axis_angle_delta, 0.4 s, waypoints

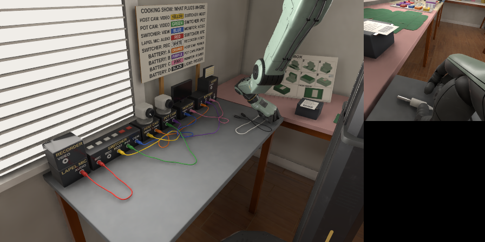R 213 -527 8, -9 -46 -88, -98 20 0, 10, tips 22 36 129, 23 78 130, 8 52 89, -14 48 79. Base. Camera 24 727 635, 46 -75 -48, -85 -53 1

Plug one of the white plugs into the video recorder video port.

position: -0.1 -0.4 -1.1; rotation: 0.06 -0.96 0.28 0.1; gripper: 1.1; thumb: -0.1 0.0 0.0; index: 0.0 0.0 0.0; middle: 0.0 0.0 0.0; ring: 0.0 0.0 0.0
base: 0.0 0.0 0.0
